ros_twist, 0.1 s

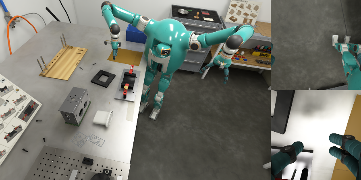R 368 -300 1030, 4 -2 -100, -86 -51 -2, 39, tips 0 -28 145, 12 28 146, -12 29 146. L 352 436 1193, 1 0 -100, 0 -100 0, 126, tips 0 75 145, 12 -74 147, -12 -74 147. Base. Camera 1214 321 1804, -60 -28 -75, -50 86 8

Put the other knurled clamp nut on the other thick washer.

right_twist: {linear: {x: -0.001, y: -0.235, z: -0.027}, angular: {x: 0.00, y: -0.07, z: -1.26}}
right_gripper: {position: 0.044}
right_thumb: {thumb_x: 0.000, thumb_y: 0.000, thumb_z: 0.000}
right_index: {index_x: 0.000, index_y: 0.000, index_z: 0.000}
right_middle: {middle_x: 0.000, middle_y: 0.000, middle_z: 0.000}
left_twist: {linear: {x: 0.000, y: 0.000, z: 0.000}, angular: {x: 0.00, y: 0.00, z: 0.00}}
left_gripper: {position: 0.126}
left_thumb: {thumb_x: 0.000, thumb_y: 0.000, thumb_z: 0.000}
left_index: {index_x: 0.000, index_y: 0.000, index_z: 0.000}
left_middle: {middle_x: 0.000, middle_y: 0.000, middle_z: 0.000}
cmd_vel: {linear: {x: 0.000, y: 0.000}, angular: {z: 0.00}}
